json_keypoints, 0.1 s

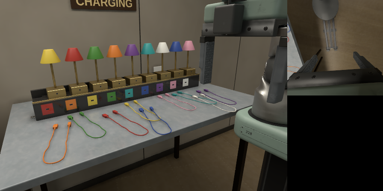R 451 112 294, 0 0 -100, 0 100 0, 110. Base. Camera 721 294 377, -47 -83 -32, -87 50 -3
{"arm": {"points": [450.6, 111.8, 414.3, 450.6, 46.8, 294.3, 450.6, 176.8, 294.3]}, "base": [0.0, 0.0, 0.000]}

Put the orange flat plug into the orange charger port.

{}
